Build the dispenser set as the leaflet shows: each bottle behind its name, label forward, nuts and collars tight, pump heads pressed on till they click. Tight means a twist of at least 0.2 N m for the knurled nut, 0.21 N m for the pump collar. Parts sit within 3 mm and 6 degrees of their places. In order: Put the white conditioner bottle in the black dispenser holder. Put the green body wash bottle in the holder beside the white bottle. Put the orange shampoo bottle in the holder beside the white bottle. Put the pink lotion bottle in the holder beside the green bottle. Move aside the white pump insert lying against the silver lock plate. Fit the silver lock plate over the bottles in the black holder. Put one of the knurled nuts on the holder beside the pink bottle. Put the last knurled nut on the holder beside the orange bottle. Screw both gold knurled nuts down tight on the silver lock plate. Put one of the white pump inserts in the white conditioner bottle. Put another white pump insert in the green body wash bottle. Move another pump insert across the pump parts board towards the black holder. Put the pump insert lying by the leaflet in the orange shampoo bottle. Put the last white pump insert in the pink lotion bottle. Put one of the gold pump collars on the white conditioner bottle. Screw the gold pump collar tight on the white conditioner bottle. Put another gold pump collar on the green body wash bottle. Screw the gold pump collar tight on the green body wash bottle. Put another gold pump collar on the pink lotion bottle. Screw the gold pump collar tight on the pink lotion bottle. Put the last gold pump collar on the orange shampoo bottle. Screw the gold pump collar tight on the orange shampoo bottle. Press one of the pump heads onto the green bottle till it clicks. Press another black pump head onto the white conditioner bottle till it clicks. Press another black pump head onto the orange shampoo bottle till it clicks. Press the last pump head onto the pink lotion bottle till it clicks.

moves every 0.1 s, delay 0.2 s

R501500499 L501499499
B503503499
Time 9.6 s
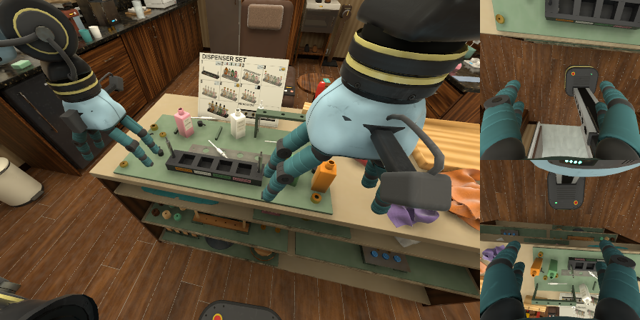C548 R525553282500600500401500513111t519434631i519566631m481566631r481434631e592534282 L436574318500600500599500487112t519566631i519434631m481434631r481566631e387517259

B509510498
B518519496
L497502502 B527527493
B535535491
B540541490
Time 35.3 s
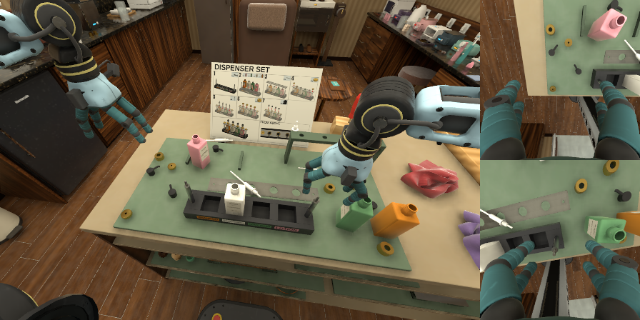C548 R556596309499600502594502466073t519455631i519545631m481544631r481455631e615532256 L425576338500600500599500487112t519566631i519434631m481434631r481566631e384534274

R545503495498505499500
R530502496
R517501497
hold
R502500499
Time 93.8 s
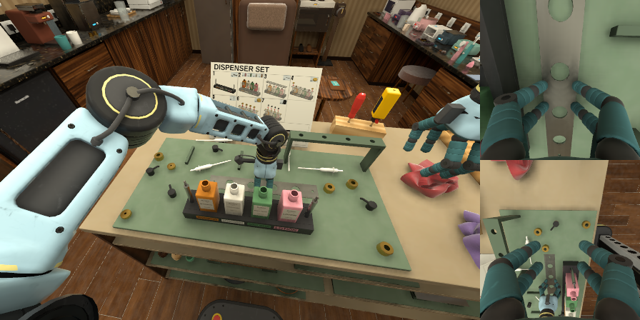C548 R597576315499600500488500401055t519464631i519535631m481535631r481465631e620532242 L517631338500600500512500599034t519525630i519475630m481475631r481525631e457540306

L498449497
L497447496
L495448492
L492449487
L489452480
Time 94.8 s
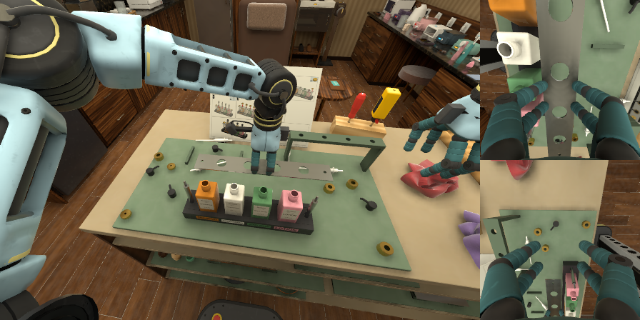C548 R597576315499600500488500401055t519464631i519535631m481535631r481465631e620533242 L511595326501600501513499599034t519525630i519475630m481475631r481525631e442518298

L481505467
L486506476
L491504485
L496501493
hold
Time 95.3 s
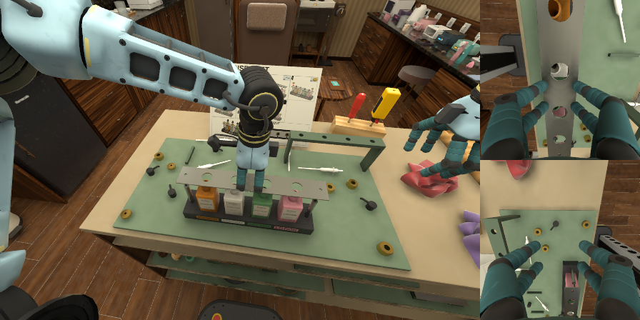C548 R597576315499600500488500401055t519464631i519535631m481535631r481465631e620533242 L504596314500600500513500599034t519525630i519475630m481475631r481525631e435513295

hold
hold
L499499498500501499500
hold
L498500498
L498501498
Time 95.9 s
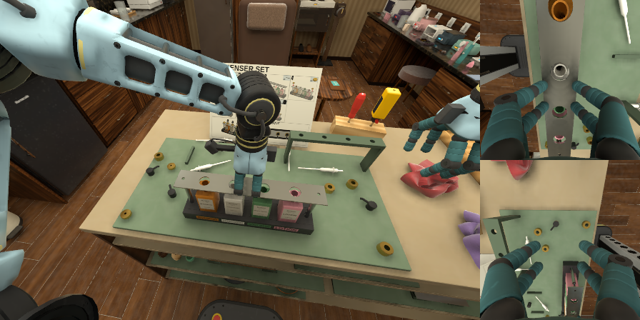C548 R597576315500600500488500401055t519464631i519535631m481535631r481465631e620533242 L504597314500600500514500599034t519525630i519475630m481475631r481525631e435513295

L499502499
L499502499
L499502499
L499502499
L499502499
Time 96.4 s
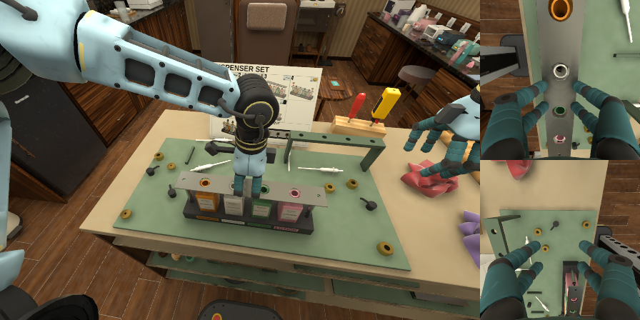C548 R597576315500600500488500401055t519464631i519535631m481535631r481465631e620533242 L504598313500600500514500599034t519525630i519475630m481475631r481525631e435514295

L499502499
L499503499
L498504498
L498505498
L498506499
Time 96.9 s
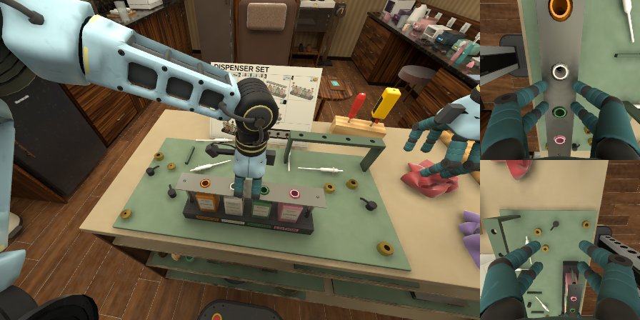C548 R597576315500600500488500401055t519464631i519535631m481535631r481465631e620533242 L504600313501600500514500599034t519525630i519475630m481475631r481525631e435514295

L499506499
L499505499
L499504499
L499502499
L499502499
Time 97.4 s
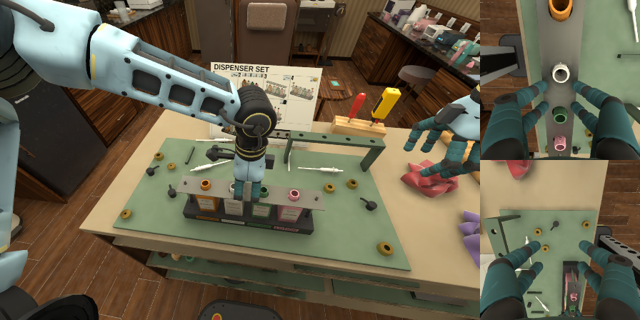C548 R597576315500600500488500401055t519464631i519535631m481535631r481465631e620533242 L504603313500600500514500599034t519525630i519474630m481475631r481525631e436515296

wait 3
L499500499500499500500i500522492
Lt500494498i500513496m500513496r500488496
Lt500507500i500496500m500496500r500505500
Lt500515501i500485501m500485501r500515501
L499500499t500517501i500483501m500483501r500517501
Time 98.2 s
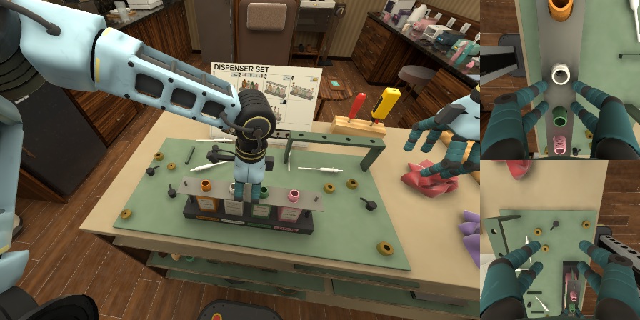C548 R597576315500600500488500401055t519464631i519535631m481535631r481465631e620533242 L504604314501600500514500599034t519525630i519475630m481475631r481525630e436516297

Lt500510500m500486500r500513500
Li500494500m500494500r500506500
Li500498500r500502500
hold
hold
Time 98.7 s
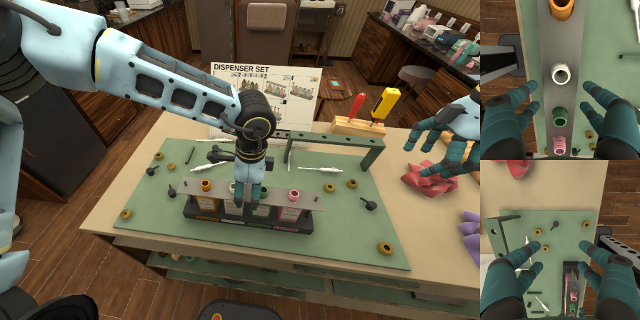C548 R597576315500600500488500401055t519464631i519535631m481535631r481465631e620533242 L504604313500600500513500599066t519541631i519459631m481458631r481541631e436516297

L493490499499496500500m500501500
L484481499498492500500
L467474499496484500500
L452473499494476501500
L439475499492470502500
L433479499491466504500e444506481
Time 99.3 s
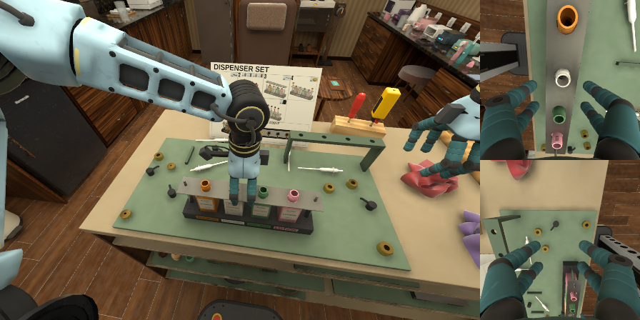C548 R597576315499600500488500401055t519464631i519535631m481535631r481465631e620533242 L497598313501600497501503600066t519541631i519459631m481459631r481541631e426513293

L431485499490465505500e440520485
L430491499490464506500e439533487
L428500500489464508500e441542487
L428509500490464509500e448547486
L430519500490465510500e454549484
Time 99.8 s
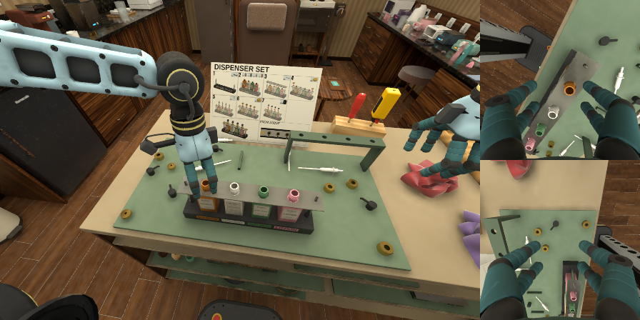C548 R597576315499600500488500401055t519464631i519535631m481535631r481465631e620533242 L470590313501599485453514587066t519541631i519459631m481459631r481541631e401522285

L433527499491466511500e462543481
L436534499491468511500e470542482
L438538499492470512500e475538481
L441542499492471512500e480534482
L443544499493472512500
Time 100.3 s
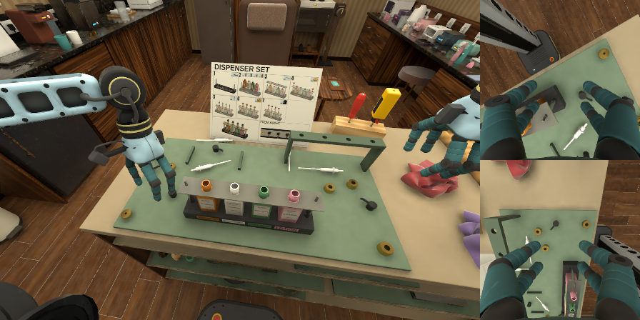C548 R598576315499600500488500401055t519464631i519535631m481535631r481465631e620533242 L442600313500596471416516552066t519541631i519459631m481459631r481541631e384541277

L446543499493475512500
L451539498494477511500e492520490
L460532498495482510500
L469524498497486508500
L481515499498492505500
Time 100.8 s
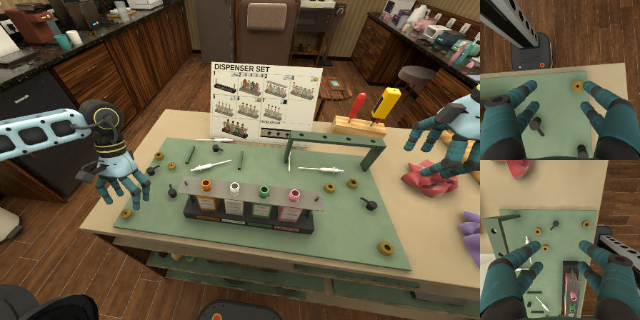C548 R598575315500600500488500401055t519464631i519535631m481535631r481465631e620532242 L419617313499592460401505515066t519541631i519459631m481459631r481541631e379551271

hold
hold
hold
hold
hold
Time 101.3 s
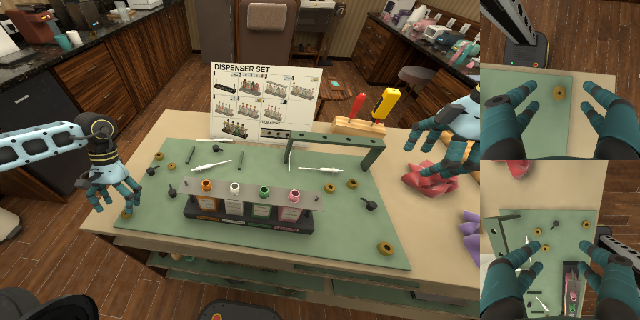C548 R598576315500600500488500401055t519464631i519535631m481535631r481465631e620533242 L413622313498591458400500505066t519541631i519459631m481459631r481541631e379552271

hold
L501499499
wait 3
L500510493t500493501i500506500m500505500r500494500
L500520488t500498501i500502500m500502500r500498500
L499525486t500493500i500511499m500511499r500489499
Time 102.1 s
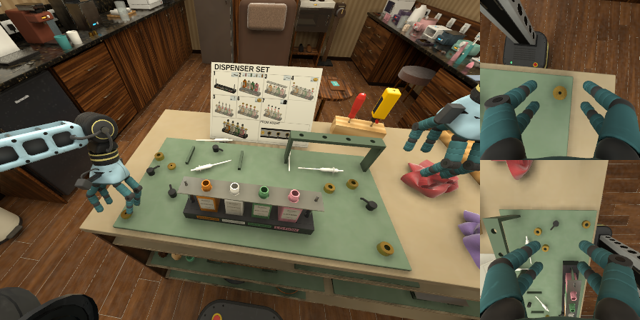C548 R598576315500600500488500401055t519464631i519535631m481535631r481465631e620533242 L413624312498591458400500505061t519538631i519461631m481461631r481539631e379552271

L499523487i500505500m500505500r500495500
L499515491t500495500i500505500m500505500r500495500
Lt500497500i500504500m500504500r500496500
Lt500491498i500514497m500514497r500486497
Lt500496499i500505499m500505499r500495499
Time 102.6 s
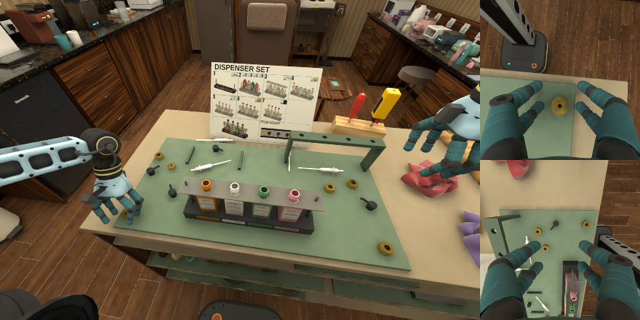C548 R598576315500600500488500401055t519464631i519535631m481535631r481465631e620533242 L413631308498591458400500505048t519532631i519468631m481468631r481532631e378555269

Lt500501500i500499500m500498500r500501500
hold
L500500499500499500500t500489501i500510501m500510501r500490501
Lt500489501i500511501m500511501r500489501
Lt500488500i500511500m500512500r500489500
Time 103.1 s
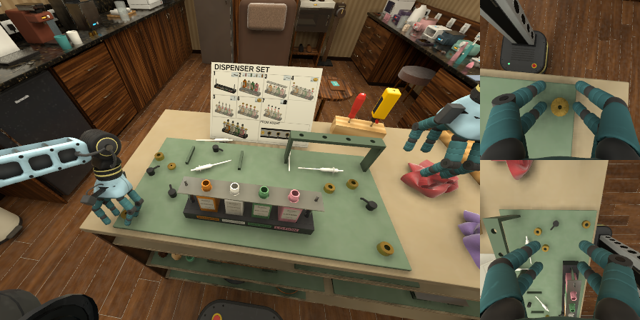C548 R598576315500600500488500401055t519464631i519535631m481535631r481465631e620533242 L413631308498591458400500505031t519524631i519476631m481476631r481524631e378555269

Lt500497499i500504499m500504499r500496499
Lt500494497i500510496m500512495r500488495
Lt500489495i500518492m500521491r500479491
Lt500486493i500522489m500526487r500474487
Lt500490496i500515492m500526488r500474488
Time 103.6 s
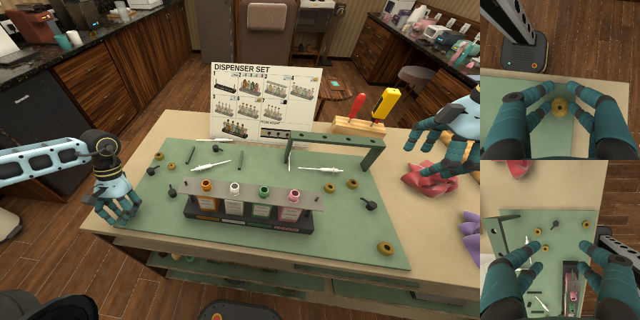C548 R598576315500600500488500401055t519464631i519535631m481535631r481465631e620533242 L413631308498591458400500504006t519512628i519490628m481481631r481519631e378555269

Lt500495498i500508496
hold
Li500508496
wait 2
L503492501501502500500
L506481503502504499500
L519471500504511496500
L536465493506522491500
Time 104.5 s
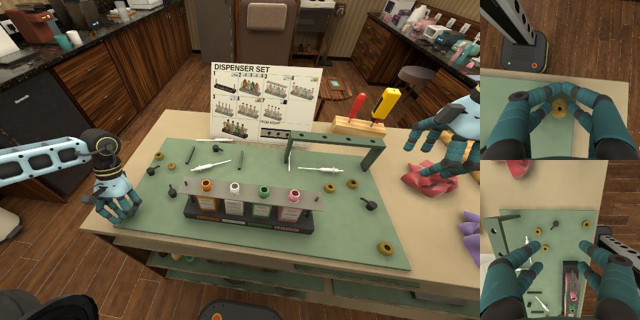C548 R598576315500600500488500401055t519464631i519535631m481535631r481465631e620533242 L414629309497591458400500506000t519508627i519497625m481482630r481518630e378554269

L552465486509531489500
L560465482510537488500
L563466479510539488500
L564467478510540489500
L564468478510541490500
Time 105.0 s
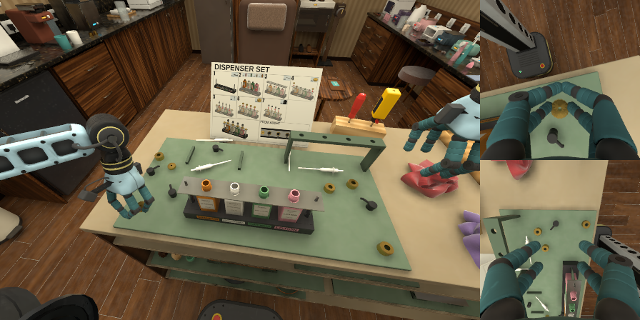C548 R598576315500600500488500401055t519464631i519535631m481535631r481465631e620533242 L434615305496596472413510548000t519508627i519497625m481482630r481518630e379551271

L565468478510542491500
L565470480510542493500
L567472483510543494500
L569475487509544496500e553465544
L571477492509545497500r500476489
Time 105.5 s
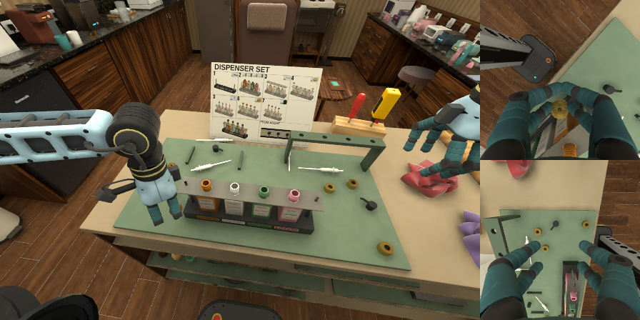C548 R598576315500600500488500401055t519464631i519535631m481535631r481465631e620533242 L461602297494599491458506590000t519508627i519497625m481482630r481518630e390541285

L572481496509545499500
L573484500510545501500
L573488505510545502500
L573491510510545504500
L573494514510544506500
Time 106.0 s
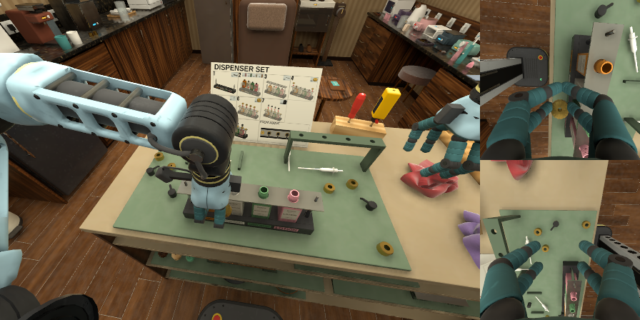C548 R597576315500600500488500401055t519464631i519535631m481535631r481465631e620533242 L491594297492599509522493597000t519508627i519497625m481482630r481518630e420529301

L572496516510543507500
L572498517510543509500e573498497
L571498518510543510500
L568498518510541511500m500524489
L564498516509538512500
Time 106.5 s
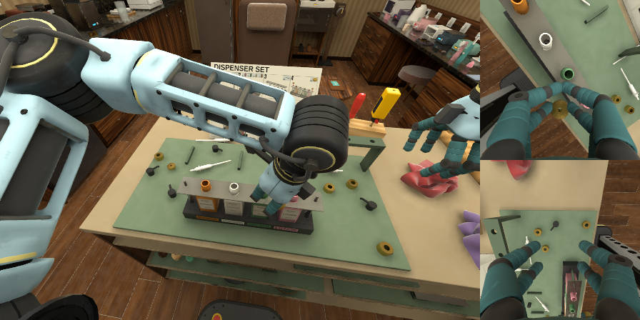C548 R597576315500600500488500401055t519464631i519535631m481535631r481465631e620533242 L522592305491596527577490563000t519508627i519497625m481482630r481518630e452527303

L555499514508532511500
L543499511506525509500
L528499507505517505500
L514499503
hold
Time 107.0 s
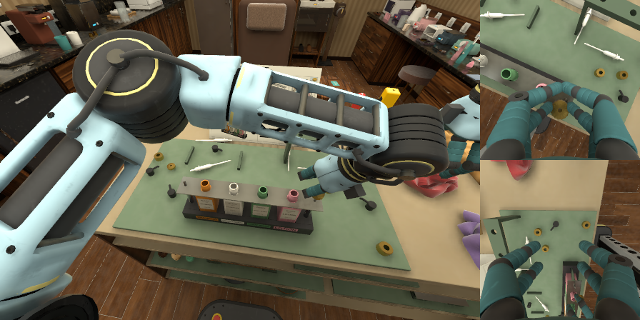C548 R597576315500600500488500401055t519464631i519535631m481535631r481465631e619532242 L543592311490592539597500524000t519508627i519497625m481483630r481518630e473530296

L500499500
hold
hold
L499499499500500500500
hold
hold
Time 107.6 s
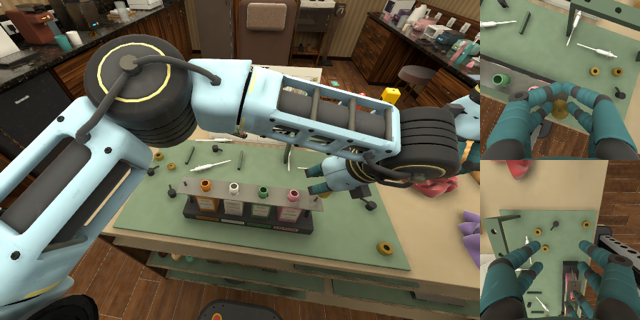C548 R597576315499600500488500401055t519464631i519535631m481535631r481465631e620533242 L545592311492591541598500520000t519508627i519497625m481483630r481518630e474531296

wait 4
L498501500
L498502502
L497504503
L497505503
L497506501
L498506500501500500500
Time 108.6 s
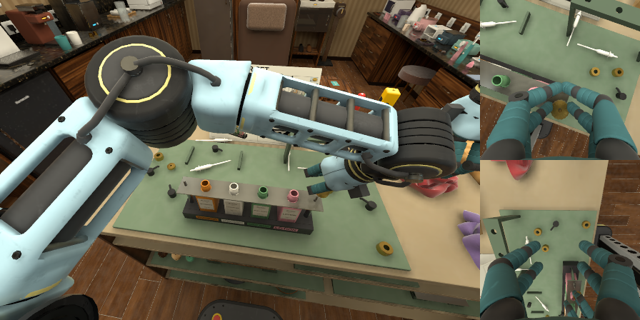C548 R597576315500600500488500401055t519464631i519535631m481535631r481465631e620533242 L545593312492591541598500521000t519508627i519497625m481483630r481517630e474531296

L499506499
L499505499
L499504499
L498503499
L498503499
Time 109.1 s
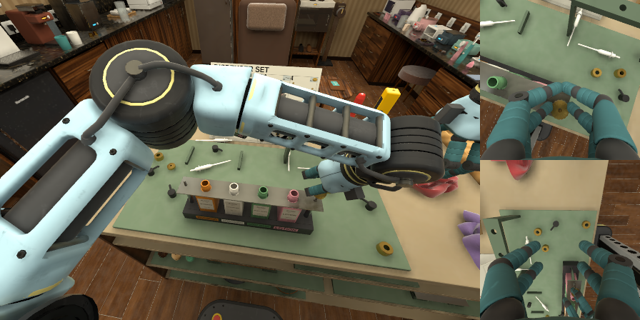C548 R597576315500600500488500401055t519464631i519535631m481535631r481465631e620533242 L545595313491591542598500521000t519508627i519497625m481483630r481517630e474532296

L499503499
L499502499
L499502499
L499502499
L499504499
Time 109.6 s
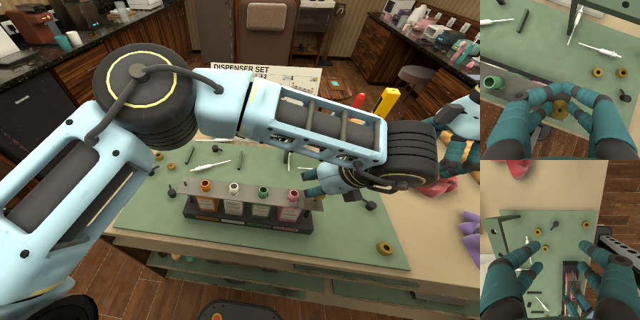C548 R597576315500600500488500401055t519464631i519535631m481535631r481465631e620533242 L545597313491591542598500521000t519508627i519497625m481483630r481517630e474533296

L499505499
L499506499
L499506499
L499505499
hold
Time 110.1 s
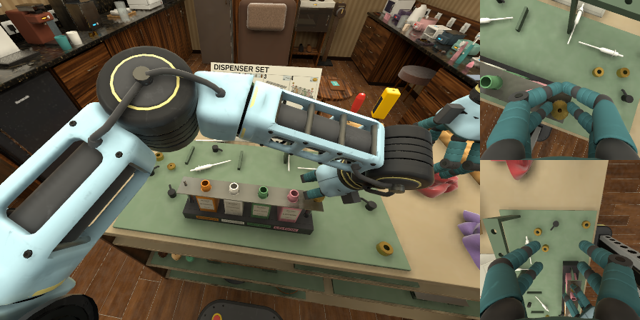C548 R597576315500600500488500401055t519464631i519535631m481535631r481465631e620533242 L545599313491591542598500520000t519508627i519497625m481483630r481517630e475534297

hold
hold
hold
hold
hold
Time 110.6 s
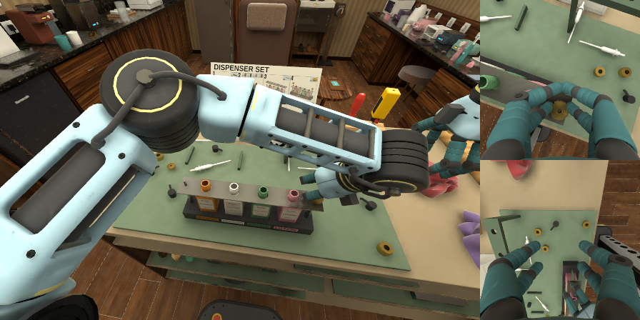C548 R597576315500600500488500401055t519464631i519535631m481535631r481465631e620533242 L545600313491591542598500520000t519508627i519497625m481483630r481517630e475534297

L499499499500499500500t500499499i500503498m500519492r500482492
Lt500509503i500490504m500505498r500496498
Lt500517504i500479506m500493501r500508501
Lt500517504i500478506m500490501r500510501
Li500484503m500490501r500511501
Lm500494500r500506500
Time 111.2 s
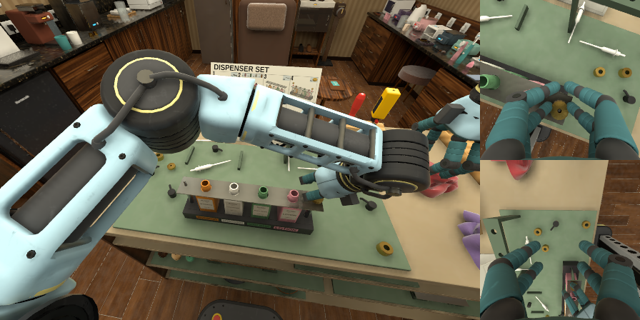C548 R597576315500600500488500401055t519464631i519535631m481535631r481465631e620533242 L545600313491591541598500521020t519520630i519484629m481479631r481520630e475534297

Lm500498500r500502500
hold
Lm500501500
hold
L498500499
L497500498
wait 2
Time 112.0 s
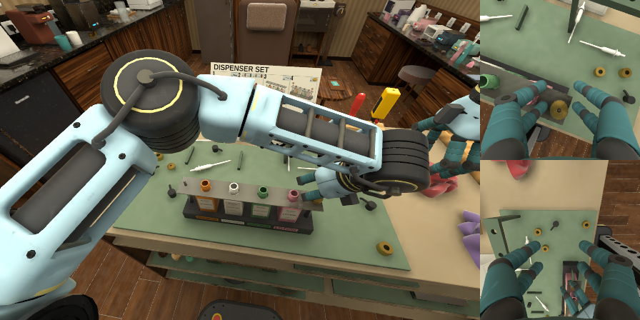C548 R597576315500600500488500401055t519464631i519535631m481535631r481465631e620533242 L545600313491591541598500521038t519527631i519473631m481472631r481528631e475534297

hold
L498486500i500499500
L495475501500497499500
L480469507498488494500
L463474513497477489500
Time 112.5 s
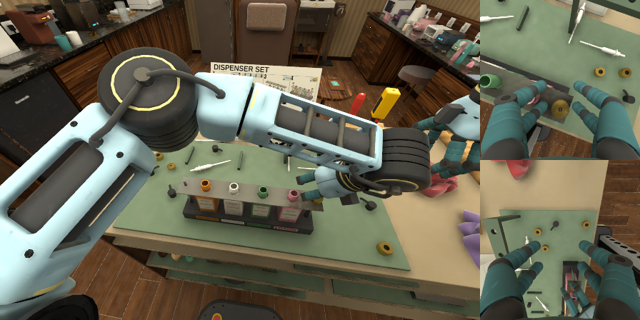C548 R597576315499600500488500401055t519464631i519535631m481535631r481465631e619533242 L544597313491591541598500522039t519527631i519472631m481473631r481527631e474532297

L447485520496467486500
L438495524495461484500
L434503525495457484500
L433506525495456485500
L434508525494455486500
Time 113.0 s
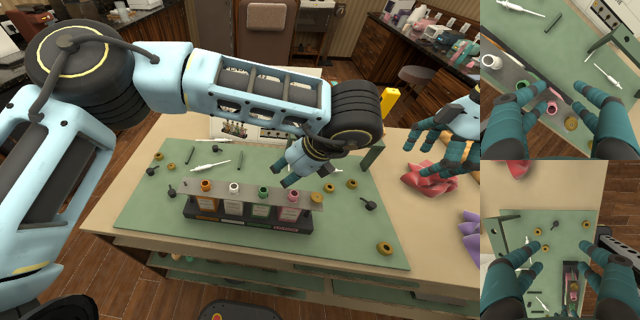C548 R597576315499600500488500401055t519464631i519535631m481535631r481465631e620533242 L524591321493594533576484562039t519527631i519472631m481473631r481527631e452529303

L433510525494455487500
L433512525493455488500e441509497
L432515525493454490500
L433517525493454491500
L434520524494454492500
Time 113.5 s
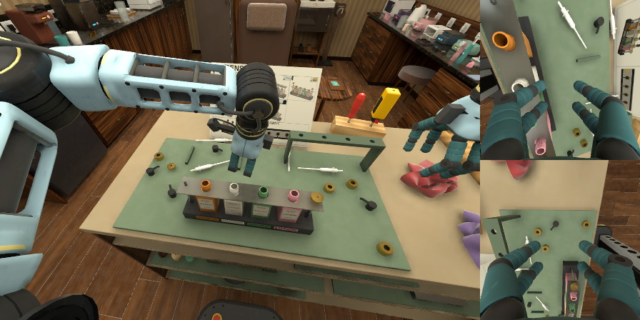C548 R597576315499600500488500401055t519464631i519535631m481535631r481465631e620533242 L496595332495598520518481597039t519527631i519472631m481473631r481527631e425532304

L434523524494455493500
L434525524494455494500
L435528525494455495500
L436530524494456497500
L437531524493456498500
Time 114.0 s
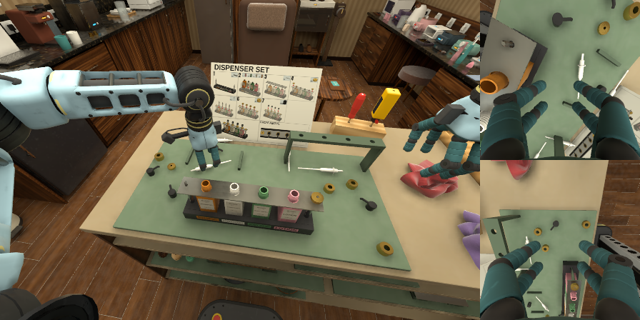C548 R597576315499600500488500401055t519464631i519535631m481535631r481465631e620533242 L466607343497600506446493584039t519527631i519472631m481473631r481527631e406540298

L438531523493457499500e485514492
L441529522494459500500
L445526520495462501500
L455521517496469501500
L466516512497476501500
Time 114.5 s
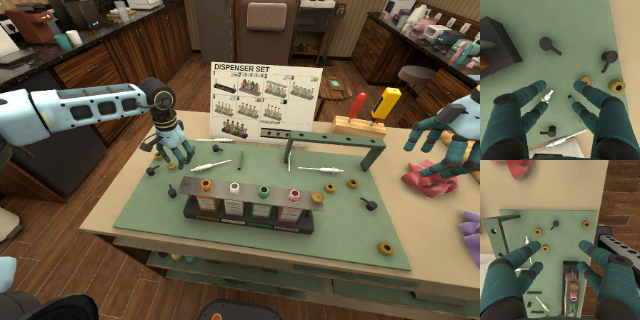C548 R598575315500600500488500401055t519464631i519535631m481535631r481465631e620533242 L443618352498600495410500543039t519527631i519472631m481473631r481527631e399547295

L480510507498486501500
hold
hold
hold
hold
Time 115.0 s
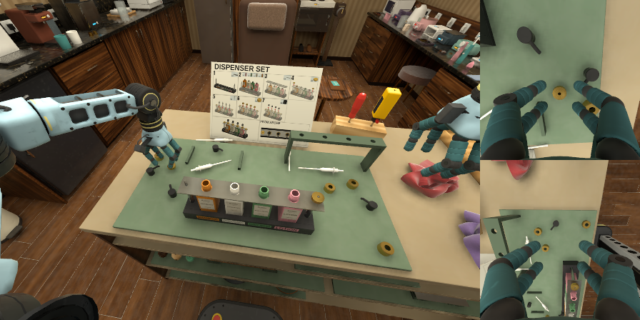C548 R597575315500600500488500401055t519464631i519535631m481535631r481465631e620533242 L434622355499600491402501522039t519527631i519472631m481473631r481527631e398549295

hold
hold
L501499499
hold
hold
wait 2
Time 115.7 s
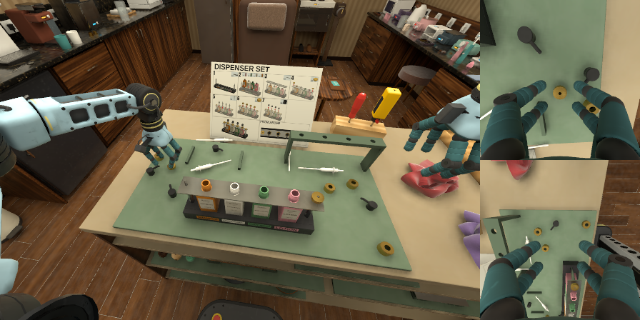C548 R597575315500600500488500401055t519464631i519535631m481535631r481465631e620533242 L435622356498600491403500522039t519527631i519472631m481473631r481527631e399549295

L499512497
L499523496500500501500
L499529495
L499526496
L499517497
hold
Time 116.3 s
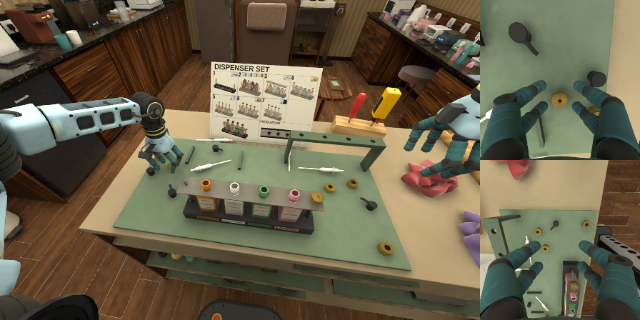C548 R597575315500600500488500401055t519464631i519535631m481535631r481465631e620533242 L435630354497600491403500522039t519527631i519472631m481473631r481527631e399552296

hold
hold
hold
Lt500487500i500512500m500512500r500489500
L500499499501499500500
Lt500494500i500512500m500511500r500489500
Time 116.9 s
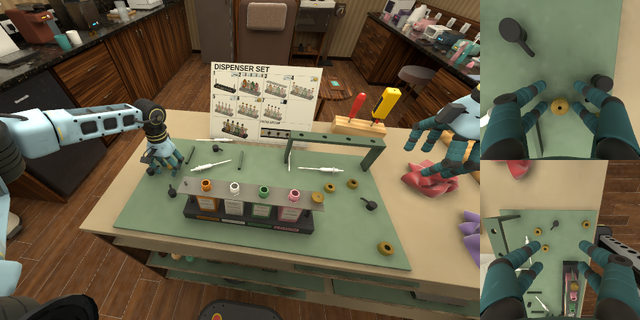C548 R597575315500600500488500401055t519464631i519535631m481535631r481465631e620533242 L434633354498600491403500522034t519524632i519474631m481475631r481525631e399553296

L500499499500500500500t500496500i500506500m500501500r500498500
Lt500496499i500503499m500506498r500495499
Lt500491496i500509495m500514494r500488495
Lt500488494i500516492m500521491r500480491
Lt500491496r500481492
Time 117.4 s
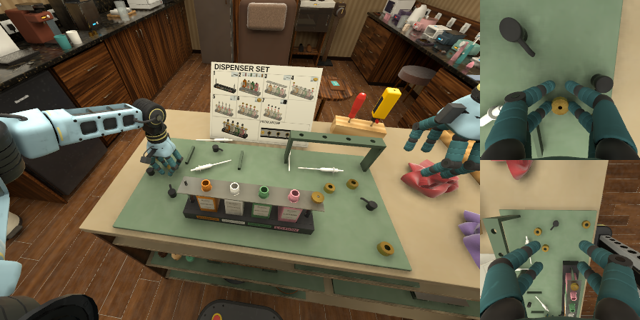C548 R597575315500600500488500401055t519464631i519535631m481535631r481465631e620533242 L435632354498600491402500522009t519512630i519487630m481482631r481519631e399553296

Lm500521491r500480492
hold
L500492498i500506497m500520491r500481492
L502479495501501500500m500520492
L507463488501503500500t500497499i500505498m500519493r500482493
L515450477500505500500
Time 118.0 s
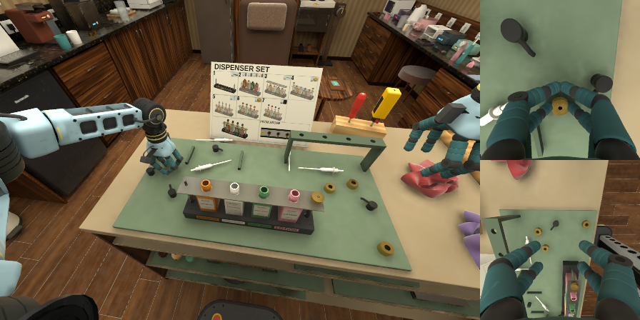C548 R597575315500600500488500401055t519464631i519535631m481535631r481465631e620533242 L435630354498600492403499522000t519507628i519494627m481482631r481519631e398552295

L522443466500506500500e488477486
L527442458499507500500t500498499i500505498m500518493r500483494e490477486
L530445453499509500500i500504498m500517493r500484494e492478487
L533451449499510500500i500503498
L535458446499511500500t500499499m500516493r500485494
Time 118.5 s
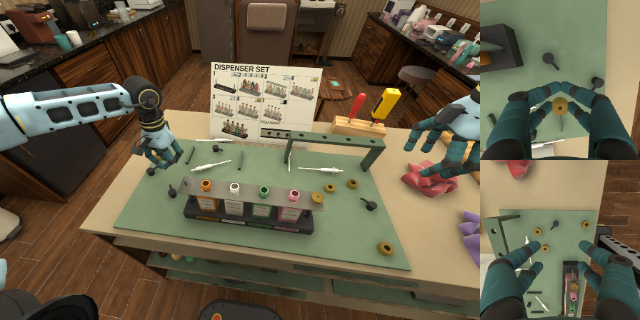C548 R597576315500600500488500401055t519464631i519535631m481535631r481465631e620533242 L444608341497600493405499531000t519507628i519494627m481482631r481519631e393543289

L536467444498511500500i500503499m500516494
L533475448498510500500t500498499i500504498m500517493r500484493
L528483456498508500500t500496498i500506497m500519492r500481492
L519489469t500495498i500508496m500521491r500479491
L511494483499503499500
